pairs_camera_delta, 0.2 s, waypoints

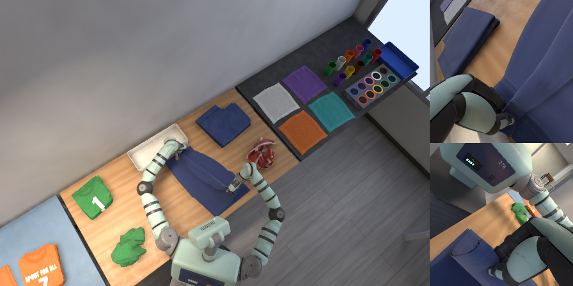R 91 290 1791, -21 49 85, -74 48 -47, 0, tips 9 25 104, 17 36 103, 3 39 106. L -219 64 1942, -25 51 82, -73 46 -51, 1, tips 14 -33 104, 17 -48 105, 4 -46 105. Base. Camera 2662, 5 -39 -92

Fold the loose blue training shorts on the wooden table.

R: position x=+12 y=-1 z=+21 rotation rx=+0.0 ry=-0.1 rz=-0.5 thumb thumb_x=+8 thumb_y=+36 thumb_z=-17 index index_x=-3 index_y=-20 index_z=-13 middle middle_x=+3 middle_y=-14 middle_z=-9 | L: position x=+5 y=-1 z=+7 rotation rx=-0.1 ry=-0.1 rz=-0.4 grip=-1 thumb thumb_x=+5 thumb_y=-33 thumb_z=-21 index index_x=+0 index_y=+22 index_z=-12 middle middle_x=+1 middle_y=+13 middle_z=-7 | base forward=+0 left=+0 turn_left=+0.0
